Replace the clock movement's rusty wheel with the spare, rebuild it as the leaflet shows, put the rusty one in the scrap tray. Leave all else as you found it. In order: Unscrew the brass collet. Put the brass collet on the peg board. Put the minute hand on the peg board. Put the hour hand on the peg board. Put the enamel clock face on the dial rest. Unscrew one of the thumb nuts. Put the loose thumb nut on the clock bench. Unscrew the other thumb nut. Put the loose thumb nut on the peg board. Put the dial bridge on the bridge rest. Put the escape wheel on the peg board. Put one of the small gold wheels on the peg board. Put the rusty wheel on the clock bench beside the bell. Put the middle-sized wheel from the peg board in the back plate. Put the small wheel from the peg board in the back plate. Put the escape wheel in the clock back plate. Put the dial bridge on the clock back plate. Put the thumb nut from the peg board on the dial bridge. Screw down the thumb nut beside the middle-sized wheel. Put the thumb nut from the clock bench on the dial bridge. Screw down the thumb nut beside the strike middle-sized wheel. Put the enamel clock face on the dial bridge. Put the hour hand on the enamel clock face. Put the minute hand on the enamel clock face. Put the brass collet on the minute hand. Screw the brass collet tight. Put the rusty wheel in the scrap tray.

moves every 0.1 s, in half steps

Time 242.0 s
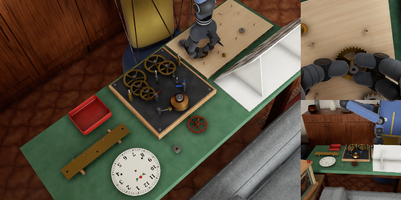C557 R523769478500600501407500463006t500485658i515514660m485513660e428640450

Rt500503500i500496500m500495500
Rt500498500i500496500m500496500
Ri500496500m500496500
Rt500499500i500501500m500501500
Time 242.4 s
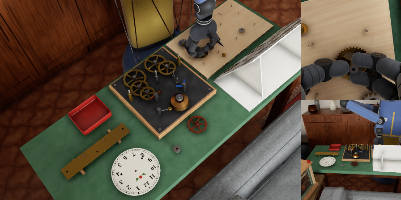C557 R523769478500600501407500463001t500485658i515510659m485509660e429640450

Rt500503499i500501500m500500499
Ri500501500
hold
Rm500499500
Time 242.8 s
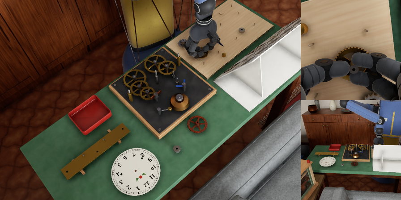C557 R523769478500600501407500463000t500487658i515510659m485509659e429640450

hold
hold
hold
R500500504
R500502504
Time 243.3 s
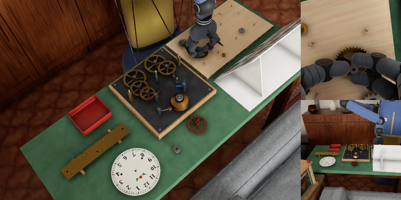C557 R523770479500600500407500463000t500487658i515510659m485509659e429640450

R502504502
R502506502
hold
R500502502
R500490502
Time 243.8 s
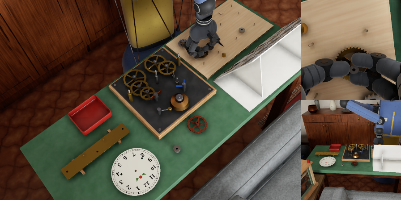C557 R523770479500600500407500463000t500487658i515510659m485509659e429640450

R500478502
R500466502i500499500
R498458500
R488454489e471472511
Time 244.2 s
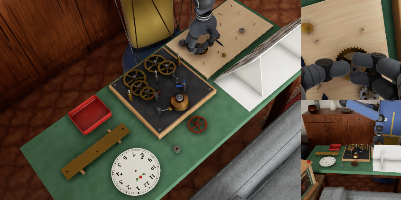C557 R522762478500600500407500463000t500487658i515510660m485509659e426637451

R477448475
R466442462
R456436452
R452434448
